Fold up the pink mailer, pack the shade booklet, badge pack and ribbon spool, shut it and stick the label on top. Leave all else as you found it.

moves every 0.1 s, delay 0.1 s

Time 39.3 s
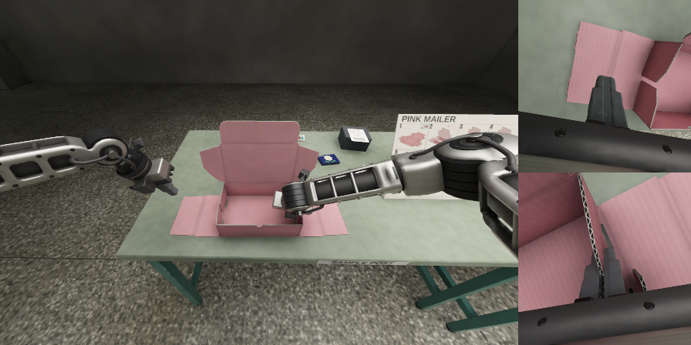C543 R529631342510586550597502477002e583547298 L435607338526592530596472501000e379540266 E500543

R501508500499500509500 L478540511512496492500
R501508500499500508500 L491542505505498495500
R501508500499500507500 L498538502502499497500e506512510
R501508500499500506500 L500530501500499497500
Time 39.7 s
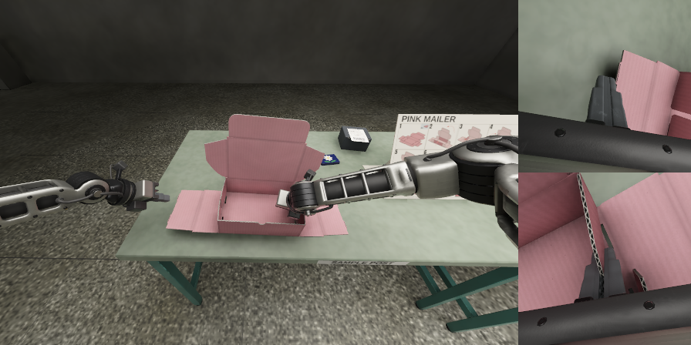C543 R529631342501587550597512477002e587547296 L425623343535580549592460499000e376546260 E500543

R501509500499500505500 L500516501
R500509500 L500507501500500500500
hold
L500501501
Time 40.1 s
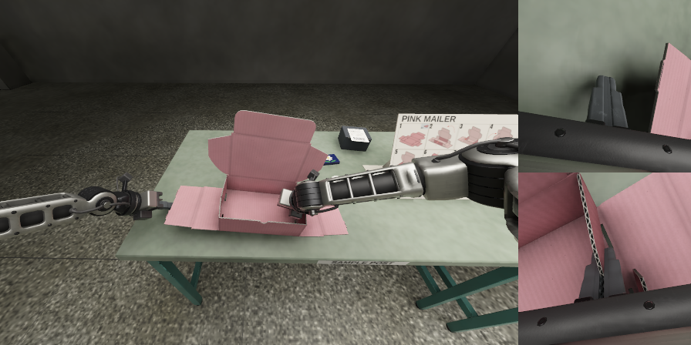C543 R529631342497587550596516477002e590547295 L425631343537578550591458500000e378548262 E500543

L503501501
L515501503
L526501505499501500500
L523493505
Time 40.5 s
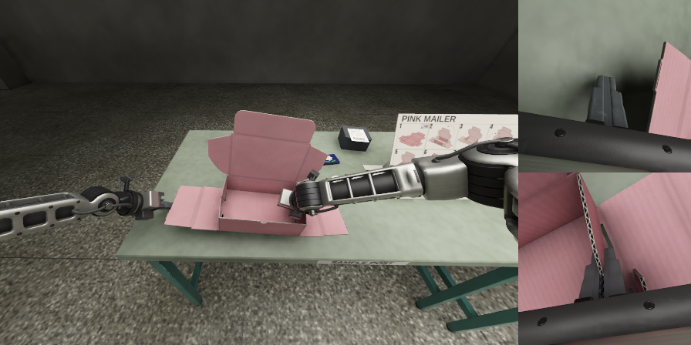C543 R529631342498587550596516477002e590547295 L427631344537578550591458500000e379549263 E500543

L514484503
L510477501
L513474500
R500509500499500499500 L516477501
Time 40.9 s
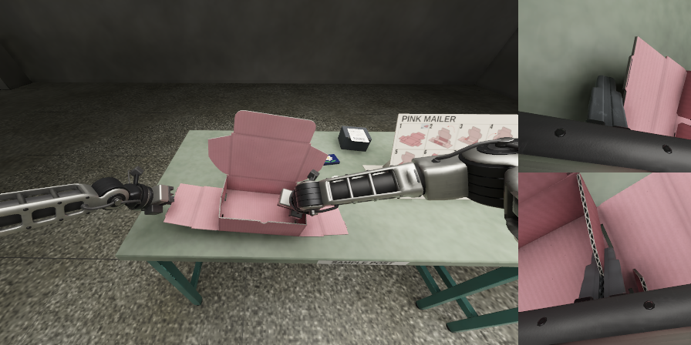C543 R529631342497587550596516477002e590547295 L435625345537579550591458499000e379548265 E500543

R500510500499500496500 L518483501
R500510500499499494500 L523489501500501502500
R500511499500499493500 L528493501500501504500
R500511499500500492500 L535491501500500507500
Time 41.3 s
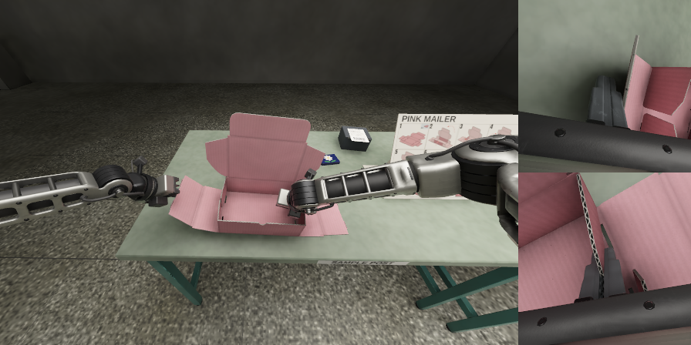C543 R529631342503587548597510477002e587546296 L442616345536579550591459499000e380546266 E500543

R500511499500500492500 L540487501500500510500e518499529
L542482501500500512500e523496534
L539482500500500513520
L532488500499500510500
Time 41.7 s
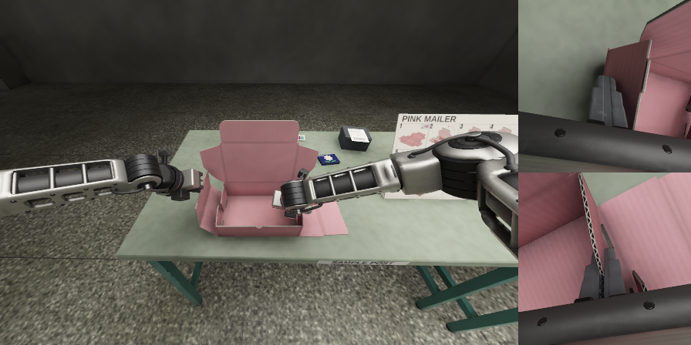C543 R528631342512587549597500476002e582546298 L458610344525583550596472499000e387546277 E500543

L525495500499500506533
L519501501500500505500
R501510499500500500500 L515506501500501504522
L511512501
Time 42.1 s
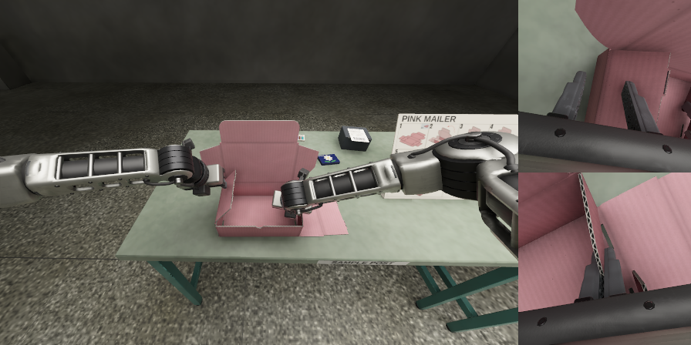C543 R528631342512587549597500476002e582546298 L469607344514585550599484499044e397546287 E500543

L508518500500501500508
L504521500
L503521500499500501490
L503522500499500504500
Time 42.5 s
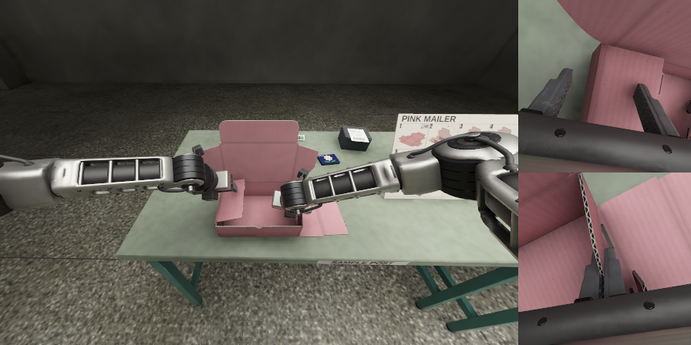C543 R528631342512587549597500477002e581547298 L472613344513585551599485498074e400549289 E500543

L504523500499500506490
L502522500499500507500
L498523500499500507488
L496522501499500506500
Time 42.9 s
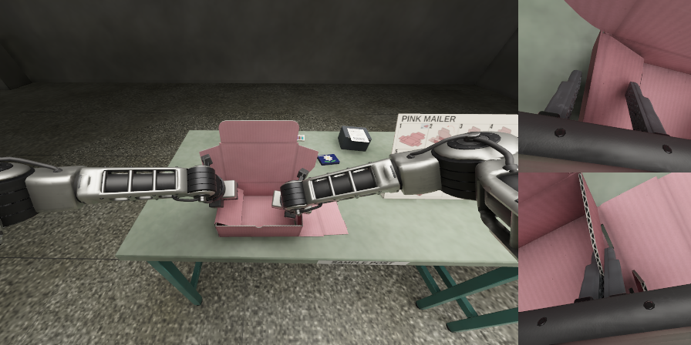C543 R528631342512587549597500477002e581547298 L474621344507586551600492499054e405553292 E500543

L495520501499500506484
L493513500
L494507500499500501485
L494503501
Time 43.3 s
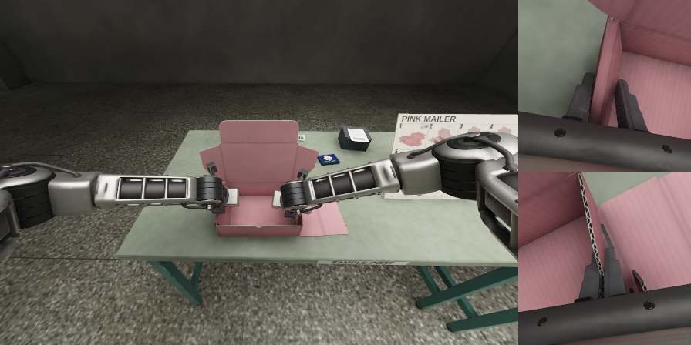C543 R528631342512586549597500476002e581547298 L472628344501586550600500499026e408556293 E500543

L494501501499500501490
L495499501500500502490
R502510499 L496498501500500502491
L498498502500500502493
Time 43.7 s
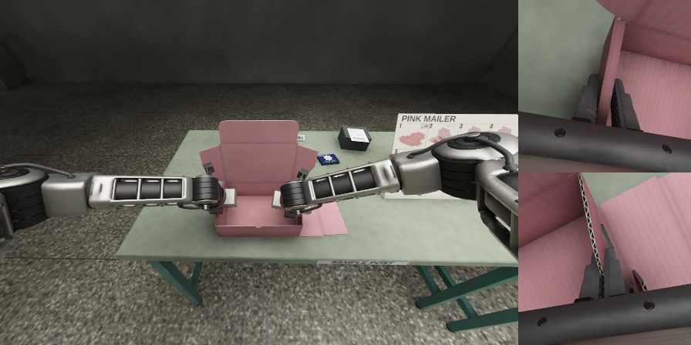C543 R528631342512586549597500476002e581547298 L471628344502586550600498499015e407556292 E500543

L499498502500500502494
L500498502500500501495
L500499501500501500495
hold
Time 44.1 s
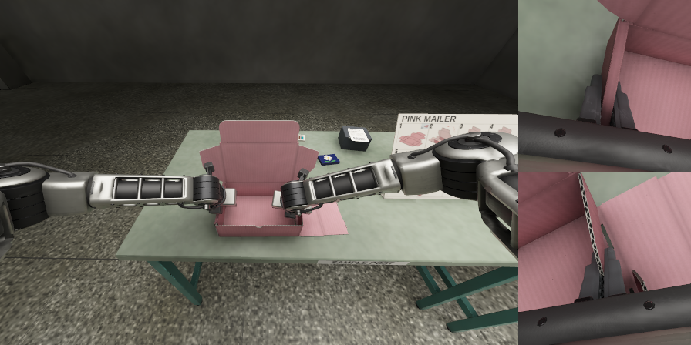C543 R528631342511586549597500476002e581547298 L471627344500587550600500499009e407555292 E500543

hold
L500505501500500499506
L500512501
L500516501
L500521501
L500521500
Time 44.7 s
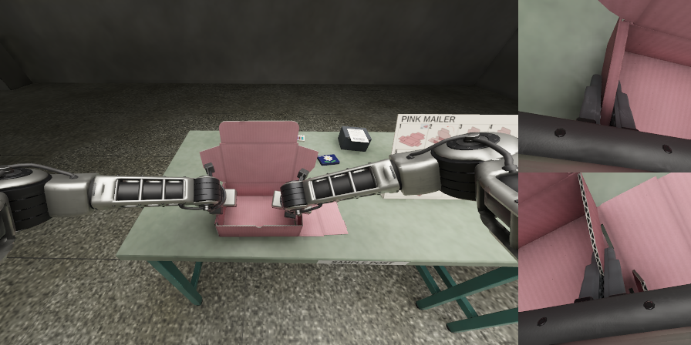C543 R528631342512586549597500476002e581547299 L471628345501586551600500499010e407556292 E500543

L500518499498501500500
L500517499
hold
hold
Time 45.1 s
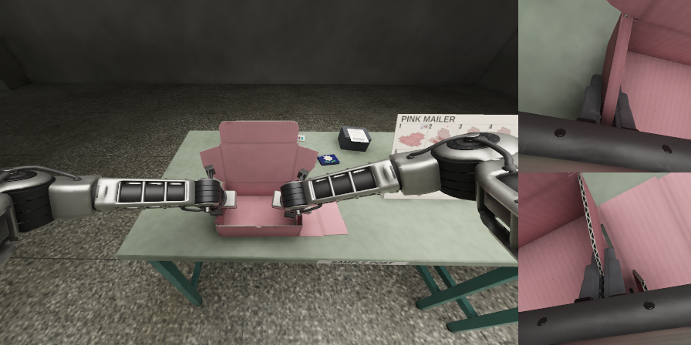C543 R528631342512586549597500476002e581547299 L471630345500586551600500499009e408557293 E500543

L500516499499501501512
L500516499499500502500
L499517500499500504500
L499518500500500506500
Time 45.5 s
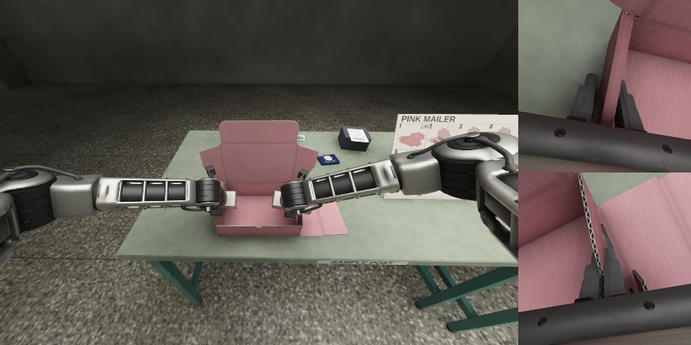C543 R528631342512586549597500476002e581547299 L471631345500587550600501499021e408557293 E500543

L499519501501500506500
L500520501
hold
L501519501502499501500
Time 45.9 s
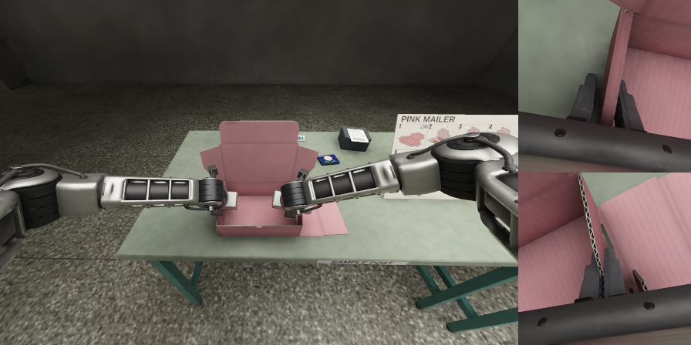C543 R528631342512586549597500476002e581547299 L470631345496587549600506497021e410557294 E500543

L501514501502499500500
L501508501502499499500
L501504501503499498500
L501502501503499497479
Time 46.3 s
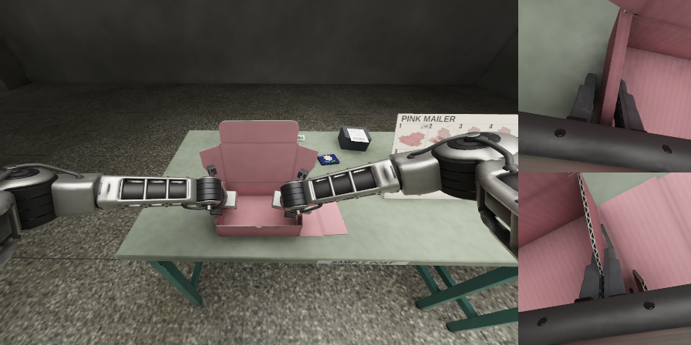C543 R528631342512586549597500476002e581547299 L470631344499588548600503497021e409557293 E500543

L501503501
hold
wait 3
R500508500
R499506499500500500516
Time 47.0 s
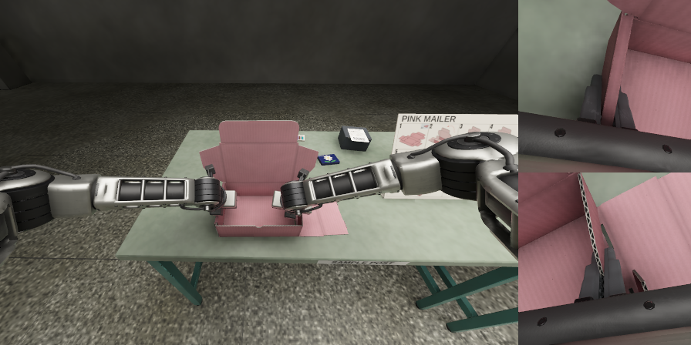C543 R528631342512586549597500476002e581547298 L471630344501587549600500498009e408557292 E500543

R498505499
R498501500500499500500
R502488505500497500500
R506471509501496500500
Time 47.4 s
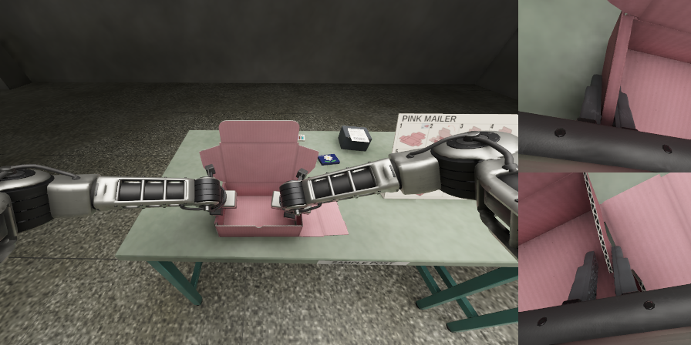C543 R528631341512587548597500477018e581546298 L471630344501587549600500498009e408557292 E500543

R506459505501494501500
R508457499501492501500
R521462498500492502500
R537471499500493505500
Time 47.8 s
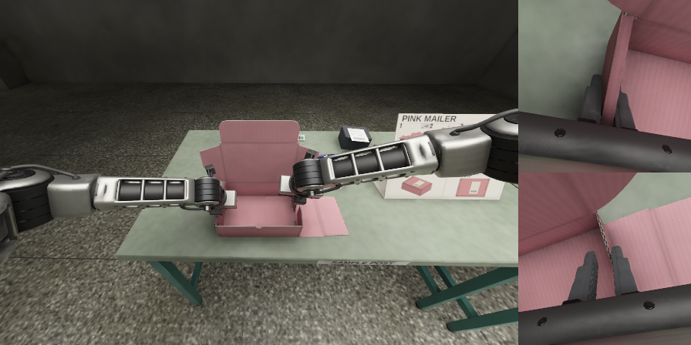C543 R531613342505587550599501488018e589536296 L471630344501587549600500498009e408557292 E500543

R549485501500494509500
R554497503500495512482e551497454
R555504503500497513500e544502452 L499504500501499498500
R555507503501498514500e536503453 L499504500501499496500
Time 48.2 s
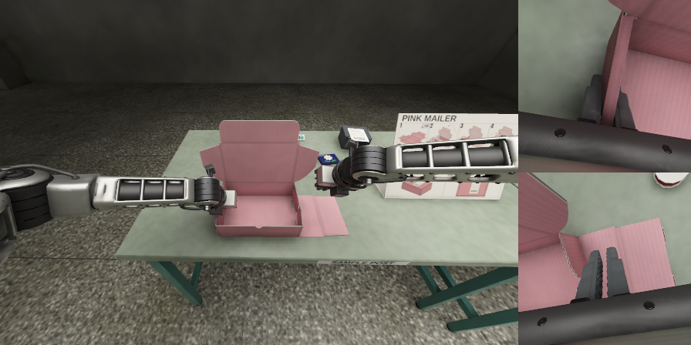C543 R550607342490586550599513496007e610530279 L471630344501587549600500498009e408556292 E500543

R553513501500498514500e525505461 L499504500501500495500
R548520501500499513500e518511469 L499504500501500494500
R534528501501500510500e508517483 L499504500501500493500
R518535501501500507500 L499504500501500493500
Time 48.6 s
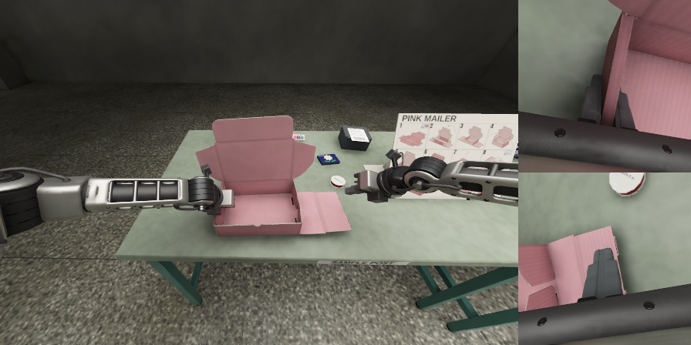C543 R575614342470581550593535498000e622533262 L470630344508587549600492498009e405556290 E500543

R507539500500500505500 L499504500501500495500
R501539500500500503500 L499504500501499496500
R499525500500500502500
R500509500
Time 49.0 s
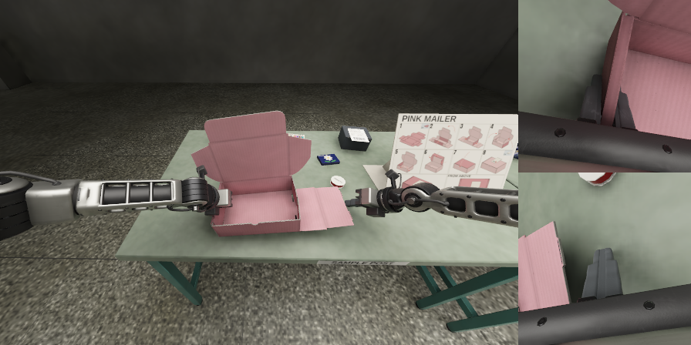C543 R578629342465579551591542499000e621541263 L470630344513586549599486498009e402557288 E500543

L500504500501500499500
hold
hold
R486502501e496501507
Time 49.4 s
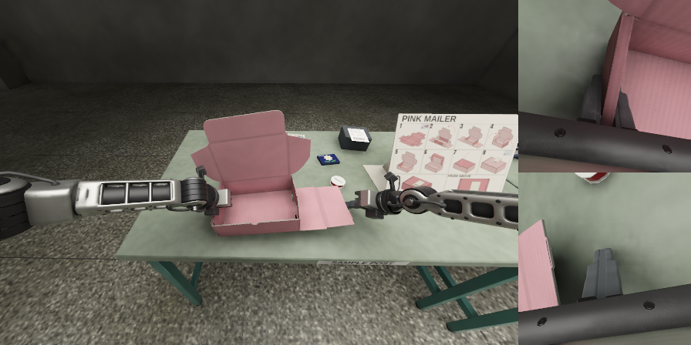C543 R578631342464578551591542498000e621543264 L470630344514586549599485498009e402557288 E500543

R474501501e494503510
R477493501e497500505
R487484500e501493500
R490477500e503490497
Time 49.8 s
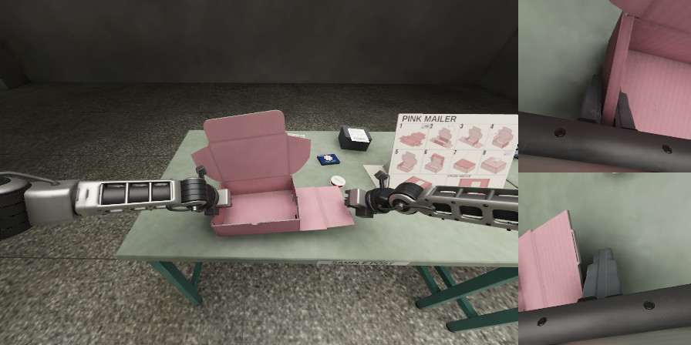C543 R570630343464578551591542499000e620543266 L470630344514586549599485498009e402557288 E500543

R488474500
R485476500500499500500 L500504499501500502500
R482482500 L501504499501500504500
R477489500500500498500 L501504499501500507500
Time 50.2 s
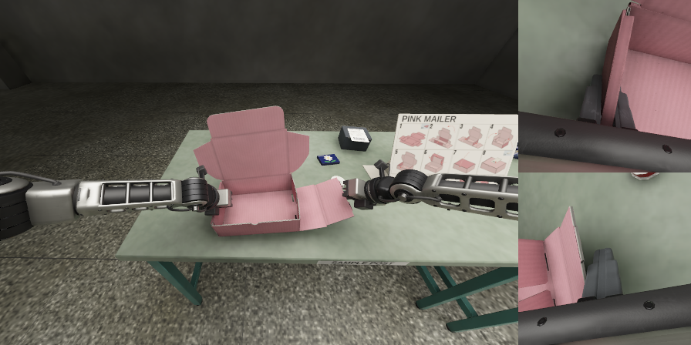C543 R564619343464578551591542499000e621539264 L470630344512586549599487498009e402557288 E500543

R472493500500500496500 L501504499501500508500
R465491500499500493500 L501504499501500507500
R461487501500500490500 L501504499501500506500
R460482501500500487500 L501504499501500504500
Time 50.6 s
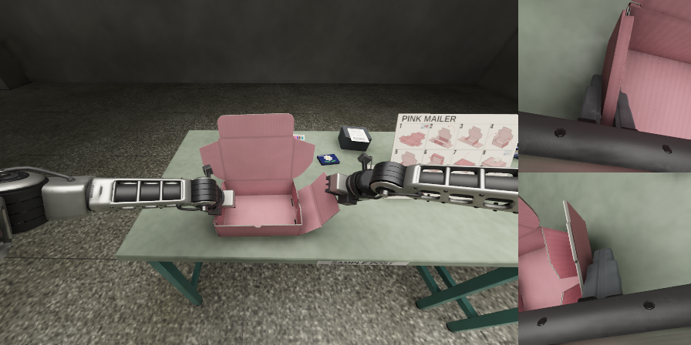C543 R553615343469581550593537498000e617540270 L470630344504587549600496499009e406557291 E500543

R463481500500500487520
R470485500500500490500e475489527
R477492500500500494537
R482500501500500495500
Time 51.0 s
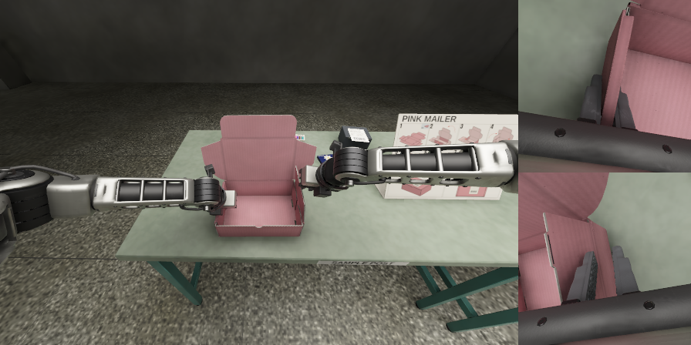C543 R537607343485585550598518498033e607537283 L471630344501587549600499499009e408557292 E500543

R483506500500499497521
R487512499
R493517499500499500509
R496520500
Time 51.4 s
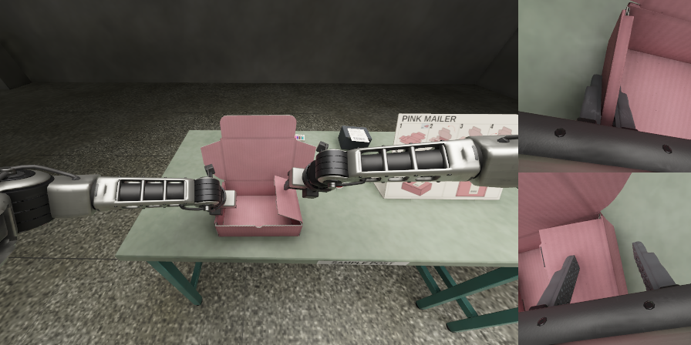C543 R531610343489585551599514498074e600538289 L470630344500587549600500499009e408557292 E500543

R498522500499500499490
R498521500499500497500
R496521500500500495480
R497524499499500493500
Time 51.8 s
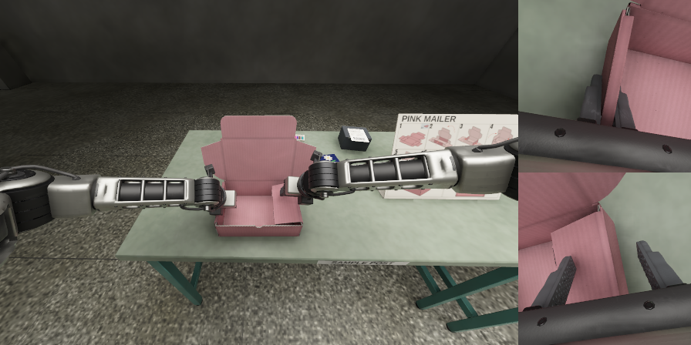C543 R530618344491585551599512499074e597542291 L470630344500587549600500499009e408557292 E500543

R499526499499500492469
R503523500499500493500
R507518500500500495468
R508511500500500497500
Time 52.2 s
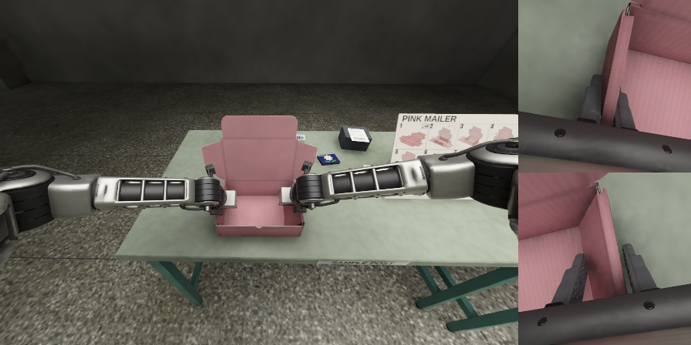C543 R530627343499586550600502499030e591547293 L471630344501587549600500498009e408557292 E500543

R506505500499500499490
R506500501500500499485
R504498501500500499491
R502497501500500499493
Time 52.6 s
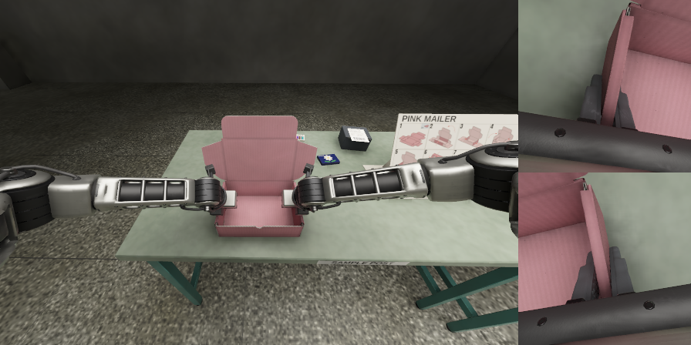C543 R532629343500586550600500499010e591548293 L471630344501587549600500498009e408557292 E500543

R500495501500500500495
R500496500500500500495
hold
hold
